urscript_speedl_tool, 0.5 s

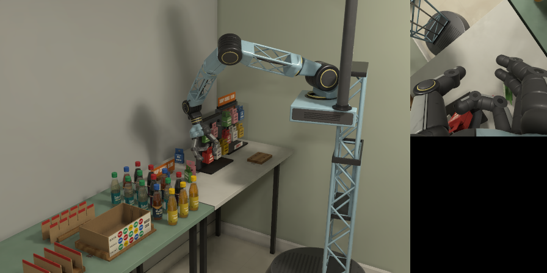R 13 926 2485, 30 91 -28, -92 20 -34, 60, tips 0 -39 176, 30 43 178, 0 45 178, -30 -26 119. Base. Camera 1901, 0 31 95, 100 0 0

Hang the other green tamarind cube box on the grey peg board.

speedl(in_tool([-0.041, 0.060, -0.009, 0.33, -0.28, -0.56]), a=5)
rq_move(154)
set_thumb([0.000, 0.000, 0.000])
set_index([0.000, 0.000, 0.000])
set_middle([0.000, 0.000, 0.000])
set_ring([0.000, 0.000, 0.000])
set_base([0.000, 0.000, 0.000])
